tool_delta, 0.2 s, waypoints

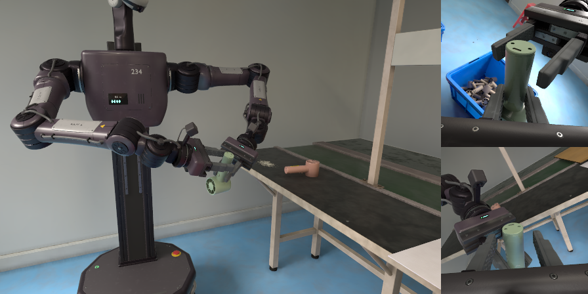R 16 245 809, 85 25 46, 34 40 -85, 53. L 8 295 831, -55 49 -68, -84 -39 39, 28. Camera 406, 0 25 97, 100 -1 0

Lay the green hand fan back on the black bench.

R500500474499500500500 L498492493501500500472
